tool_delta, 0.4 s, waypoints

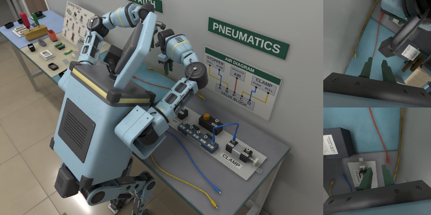R -17 850 1198, 1 100 -1, 61 0 79, 27. L -114 753 1297, 0 100 0, -50 0 -87, 27. Base. Camera 1035, -5 69 73, 100 7 0

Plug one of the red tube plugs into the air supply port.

R479554639501450502500 L466525500 B500500500
